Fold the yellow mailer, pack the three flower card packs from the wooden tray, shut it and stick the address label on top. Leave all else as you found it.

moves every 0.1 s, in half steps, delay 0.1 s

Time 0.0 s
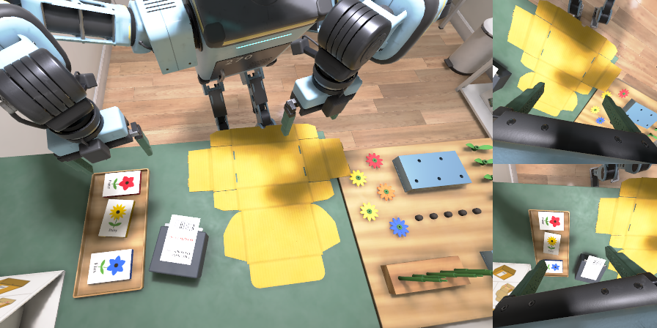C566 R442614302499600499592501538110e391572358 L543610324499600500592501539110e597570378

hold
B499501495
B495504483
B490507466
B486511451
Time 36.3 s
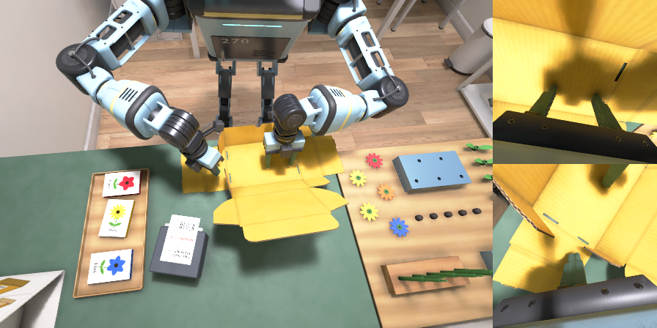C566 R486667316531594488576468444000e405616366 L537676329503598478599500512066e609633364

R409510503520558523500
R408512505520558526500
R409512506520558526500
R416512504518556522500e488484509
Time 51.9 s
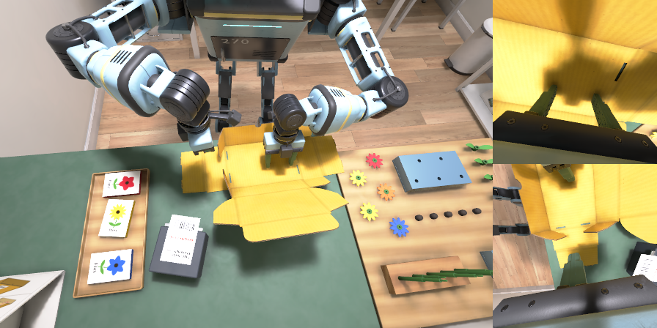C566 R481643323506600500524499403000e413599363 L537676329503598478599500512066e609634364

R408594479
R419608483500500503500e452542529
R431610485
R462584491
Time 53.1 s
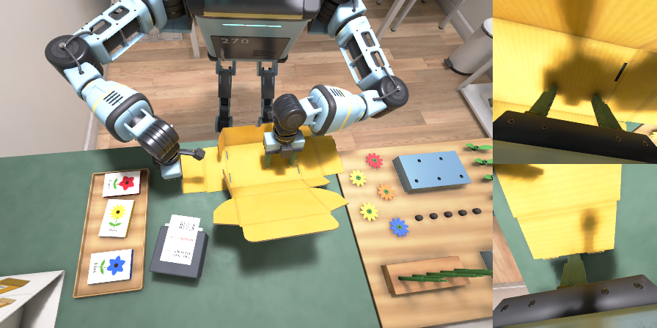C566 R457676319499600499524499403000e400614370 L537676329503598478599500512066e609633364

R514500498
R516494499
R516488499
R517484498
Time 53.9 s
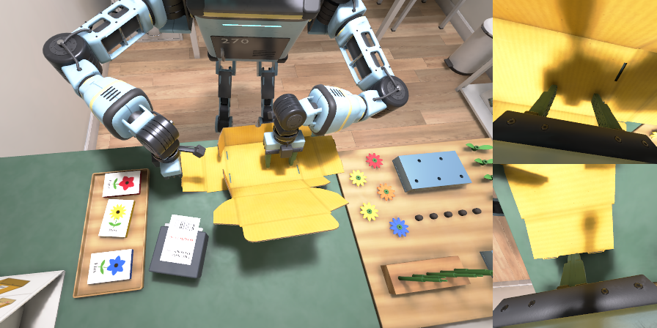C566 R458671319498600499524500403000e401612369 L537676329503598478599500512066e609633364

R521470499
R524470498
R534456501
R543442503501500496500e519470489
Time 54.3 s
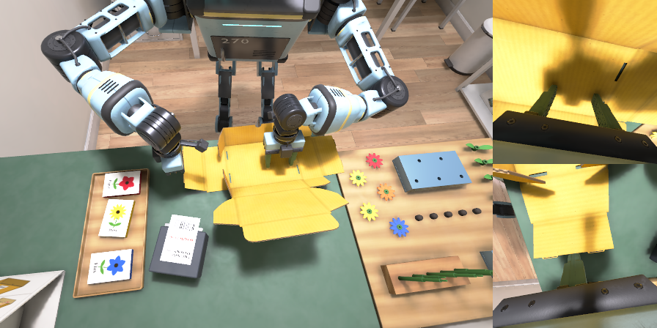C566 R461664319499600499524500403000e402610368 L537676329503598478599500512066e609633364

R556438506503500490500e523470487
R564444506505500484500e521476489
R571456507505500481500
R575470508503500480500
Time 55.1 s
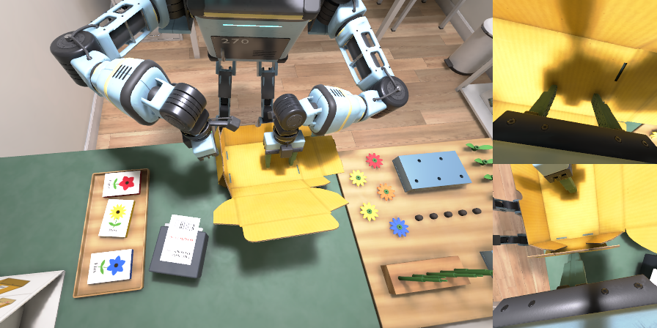C566 R490649324521598503524498403000e413605362 L537676329503598478599500512066e609633364

R566542506503500490500
R558546504502500491500
R540542503502500491500
R520522500
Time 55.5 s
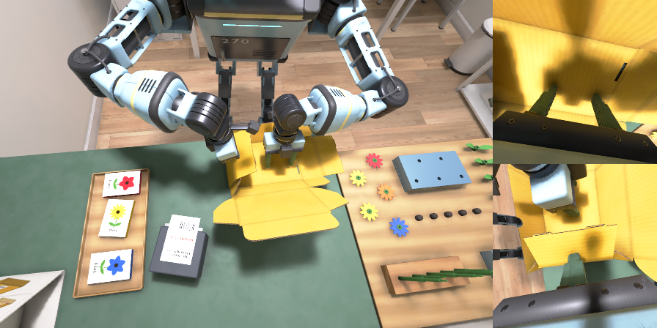C566 R504656326529596504524497403000e420610359 L537676329503598478599500512066e609633364

R485474493499500507500
R460428489498500519500e496436505
R460394489497500523500e508416503
R473390492497498523500
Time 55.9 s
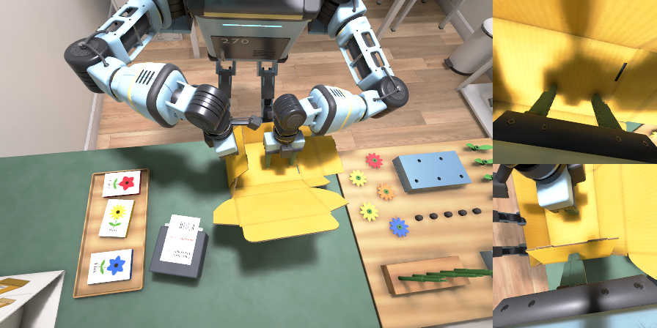C566 R501647326522597503524497403000e420606359 L537676329503598478599500512066e609633364

R488430493
R496476495501500506500
R496502495
hold
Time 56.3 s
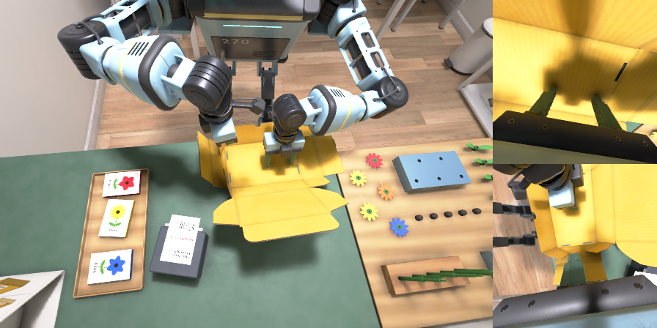C566 R498634326514599502524499403000e424596359 L537676329503598478599500512066e609634364

R499502494500500500500
hold
R502506494500494500515 L502538501
R505516494496464499500 L502508501
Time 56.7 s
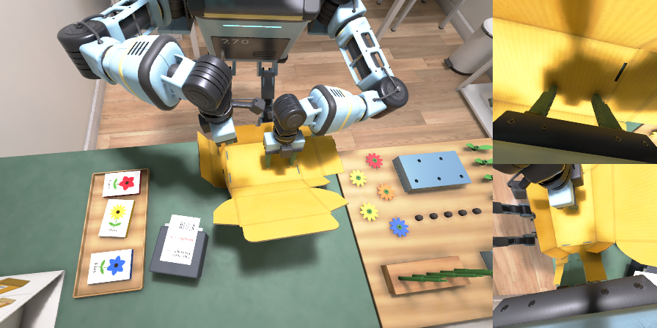C566 R498634326514599502525498403000e424595359 L537676329503598478599500512066e609634364

R508528496493432499529 L508476503504496501473
R511532499490416500500 L539462512507480511500
R512530501490412500516 L573462526512460520460
R512532501490412500500e512514494 L595478533518450526460
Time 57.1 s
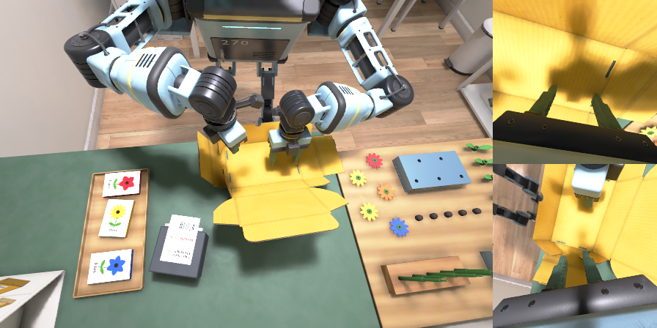C566 R500640325512599503568494427036e425599358 L542671330500598483598504522066e612632365

R511532499490414500515 L597486538520446526460
R511536499488414499500 L591490555521446522460
R514542501487416500505 L582494576525446517467
R520564500481436505500 L573500592529446512500
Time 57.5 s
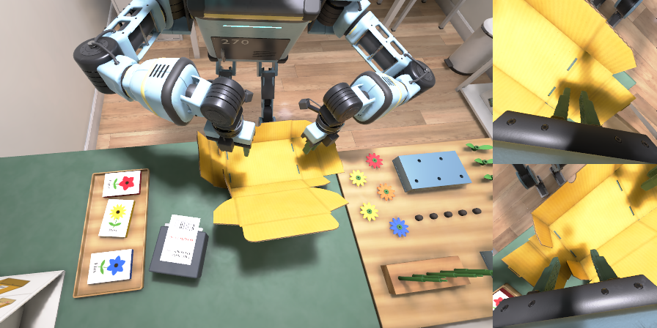C566 R503647325510600502598491482062e428603357 L563668341487599495580513559012e632632379

R530590498473460509503 L559504604528452509500
R535606497470474510500 L529512613518470503500e554482577
R535606497471482508500 L494518609e534488551
R521580499482490504500 L450518570502500501500
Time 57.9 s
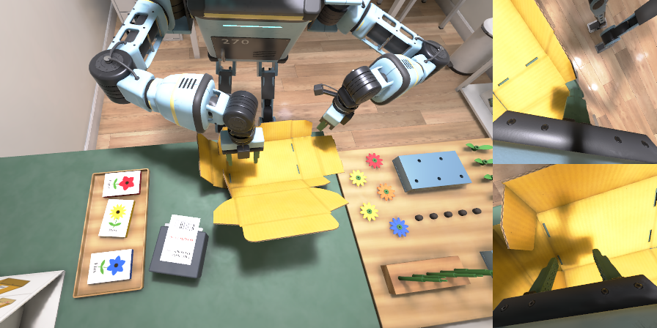C566 R509666324504599485599498513065e432610355 L572669363482598505559506581000e647629398

R507556501 L427512529
R500540497 L444504504
R498538499 L478502496
R498540499 L504502468500500500500
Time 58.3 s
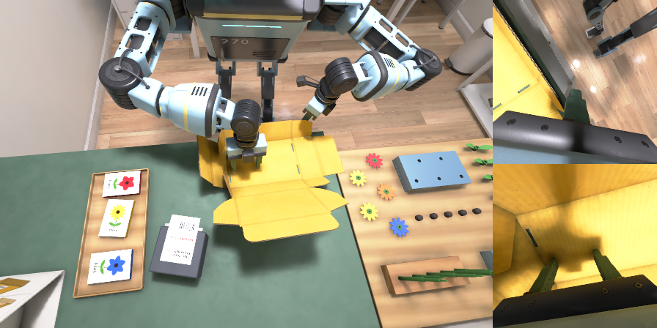C566 R511675324504598479599500516065e435615355 L561671370482598506559506581000e643633392

L512502439
L512500423497500500500
L510506419496500499500
L501514420496504499500
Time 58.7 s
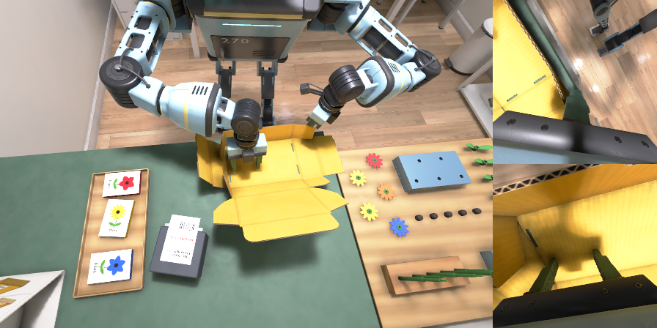C566 R511675324503597478599500516065e435616355 L563669358481598504559508580000e641633390

L489512423494508498500
L469508433491518498500
L456502443488526499500
L445502457488530499500
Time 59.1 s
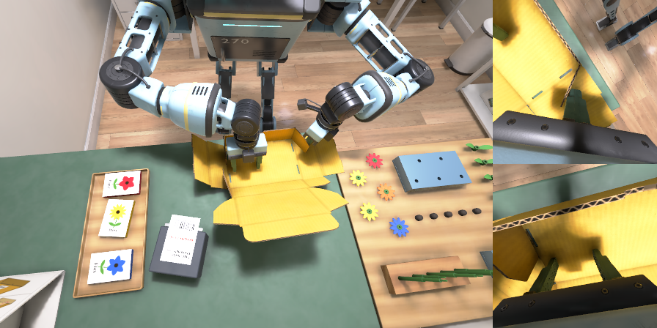C566 R511675324503598478599500516065e435616355 L559671344482598500566512574000e635635383

L435502473491530498500e450498454
L432502493493530499500
L437502509493528499500
L449502516496524499500
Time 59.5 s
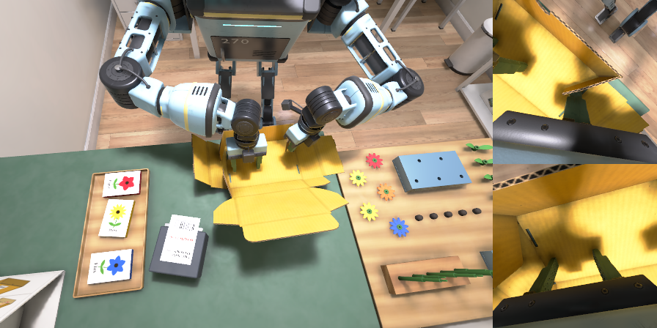C566 R511675324503598478599500516065e435616355 L545671341483598497581516556000e624635374

L470502512
L520502490502492501500
L565502472506472502500
L592502483510460503500
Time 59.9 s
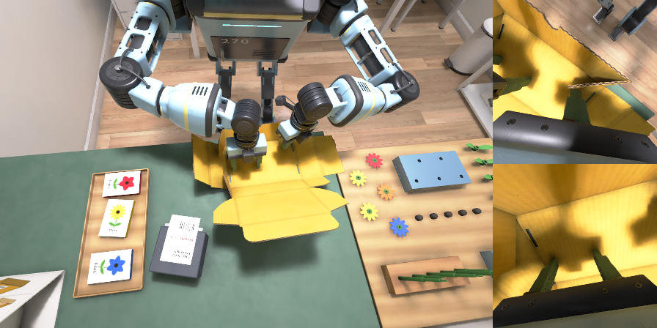C566 R511675324503598478599500516065e435616355 L544670342483599497582516554000e621635371

L595502498510458503500
L595498472497466508500
L593492433479478514500
L592490407469482517500
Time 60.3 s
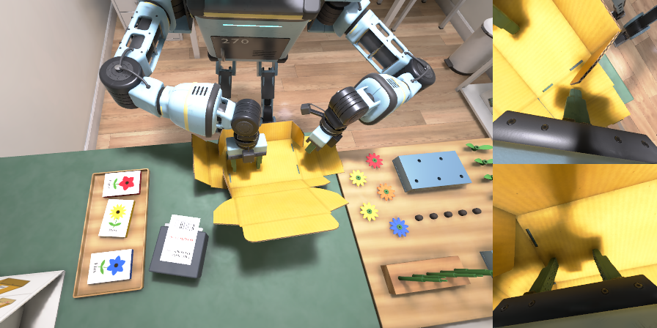C566 R511675324503598478599500516065e435616355 L564670337479598493564519574000e635634383

L587492398468484516500
L566506395473490515500
L540522397479494514500
L511530407486498515500
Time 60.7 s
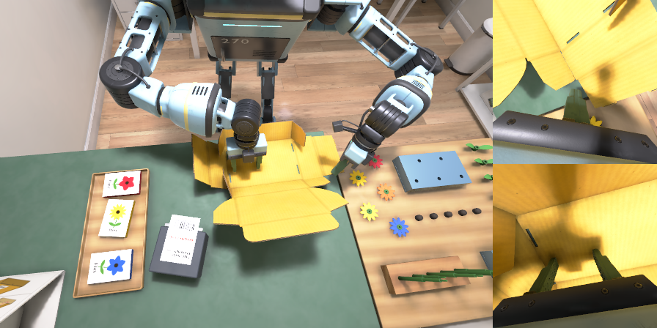C566 R511675324503598478599500516065e435616355 L580669316470591470553542574000e643633393

L492530425489500514500
L469520458492502514500
L456510491496502512500
L462496523
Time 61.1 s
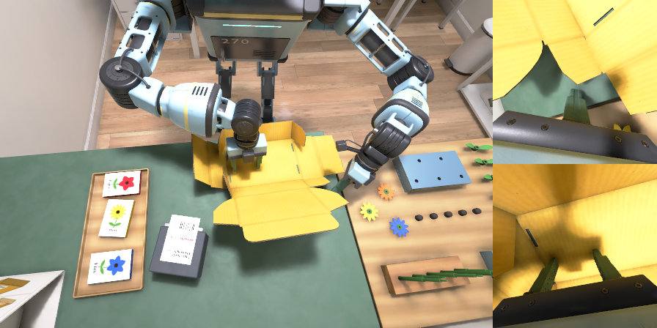C566 R511675324503598479599500516065e435616355 L577674304461585464548552570000e639637389

L471488544
L473486555505502496500e516482512
L463494557512504491500e504486498
L453500554515508487500
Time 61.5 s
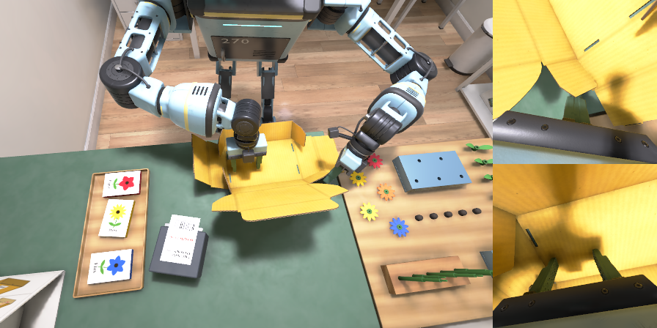C566 R511675324503598478599500516065e435616355 L572670314461585465549551571000e641636392

L444504550516514482500
L447502540512520479500
L441506533509526479500
L438510515504528478500
